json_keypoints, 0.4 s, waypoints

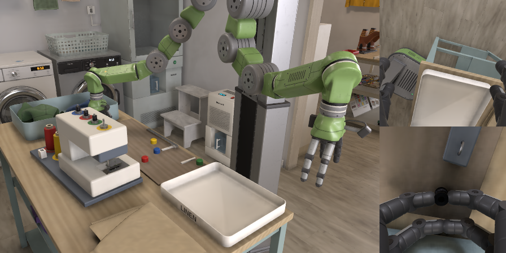R 546 -372 782, 0 0 -100, 85 53 0, 10, tips 18 -14 130, 18 12 129, -18 6 126, -18 -6 126. L 47 586 998, 0 0 -100, 84 55 0, 126, tips 18 74 147, 18 -74 147, -18 -74 147, -18 74 147. Base. Camera 619 1169 1422, -31 -87 -39, -94 33 1
{"right": {"points": [546.5, -371.7, 901.6, 533.6, -379.7, 781.7, 558.8, -364.1, 781.6], "thumb": [17.7, -13.8, 129.5], "index": [18.4, 11.9, 129.4], "middle": [-18.4, 6.1, 125.9], "ring": [-18.4, -5.6, 126.3]}, "left": {"points": [47.2, 586.4, 1118.0, 108.2, 626.4, 997.9, -14.0, 546.3, 998.1], "thumb": [18.4, 74.0, 146.6], "index": [18.4, -74.1, 146.5], "middle": [-18.4, -74.1, 146.5], "ring": [-18.4, 74.1, 146.5]}, "base": [0.0, 0.0, 0.000]}

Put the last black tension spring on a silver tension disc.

{"right": {"points": [545.9, -343.7, 950.8, 537.6, -349.6, 830.8, 554.0, -338.2, 830.8], "thumb": [18.0, -3.6, 124.5], "index": [18.4, -3.2, 122.1], "middle": [-18.4, -1.2, 123.4], "ring": [-18.4, 2.3, 122.8]}, "left": {"points": [47.0, 586.3, 1118.0, 108.1, 626.2, 998.0, -14.1, 546.1, 998.1]}, "base": [0.1, -0.1, 0.000]}
